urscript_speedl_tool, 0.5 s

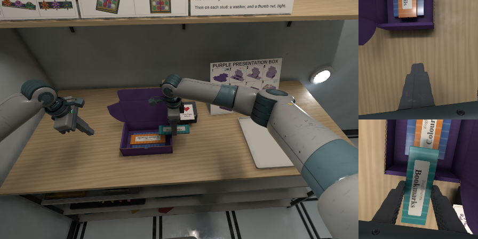R -24 662 510, 0 100 0, -5 0 100, 49. L -380 591 436, 14 98 17, 21 13 -97, 0. Base. Camera 1576, 0 76 65, 100 0 0

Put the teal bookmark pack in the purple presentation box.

speedl(in_tool([0.201, 0.009, 0.033, 0.01, -0.01, -0.03]), a=5) # right
rq_move(167) # right
speedl(in_tool([0.000, 0.000, 0.000, 0.00, 0.00, 0.00]), a=5) # left
rq_move(255) # left
set_base([0.000, 0.000, 0.000])
